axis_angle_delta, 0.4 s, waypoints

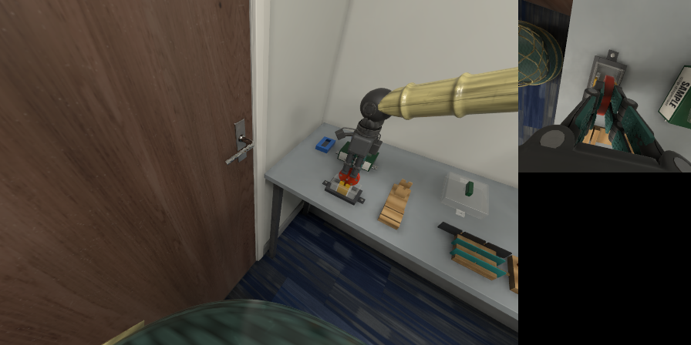R 731 -43 113, 0 0 -100, 97 -26 0, 13. Camera 126 33 583, 67 30 -68, 41 -91 0

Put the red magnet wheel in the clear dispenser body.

position: 0.0 0.0 -0.3; rotation: 0.68 -0.65 0.34 0.2; gripper: 0.0
